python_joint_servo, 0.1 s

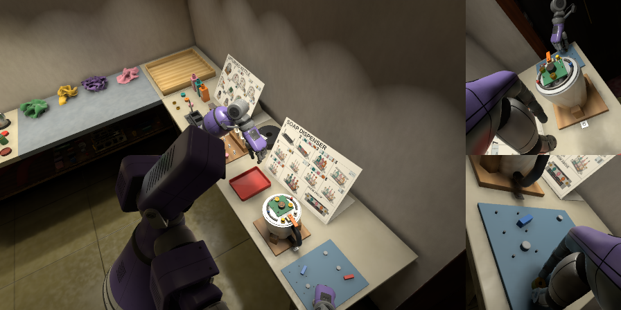R joints 94 86 -103 107 99 -24 -32, 410 -344 15, 0 0 -100, 77 64 0, 6, tips 15 32 125, 15 62 126, 6 43 74, -10 40 66. L joints 83 43 -29 100 93 -99 -33, 483 173 261, 0 0 -100, -17 98 0, 10, tips 15 -29 124, 16 -65 125, 7 -43 74, -10 -41 65. Torso joints 436. Base. Camera 109 -510 1151, 25 63 -74, 87 -48 -11
right.servo_j([1.648, 1.494, -1.799, 1.873, 1.726, -0.414, -0.556])
right.gripper.move(0.006)
right.move_thumb(0.015, 0.032, 0.125)
right.move_index(0.015, 0.062, 0.126)
right.move_middle(0.006, 0.043, 0.074)
right.move_ring(-0.010, 0.040, 0.066)
left.servo_j([1.440, 0.752, -0.499, 1.748, 1.627, -1.724, -0.579])
left.gripper.move(0.010)
left.move_thumb(0.015, -0.029, 0.124)
left.move_index(0.016, -0.065, 0.125)
left.move_middle(0.007, -0.043, 0.074)
left.move_ring(-0.010, -0.041, 0.065)
torso.move(0.436)
base.move(0.000, 0.000, 0.000)

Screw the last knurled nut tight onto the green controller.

right.gripper.move(0.000)
right.move_thumb(0.015, 0.035, 0.124)
right.move_index(0.015, 0.059, 0.125)
right.move_ring(-0.010, 0.041, 0.065)
left.move_thumb(0.015, -0.030, 0.124)
left.move_index(0.015, -0.064, 0.125)
left.move_middle(0.006, -0.043, 0.074)
left.move_ring(-0.010, -0.041, 0.066)
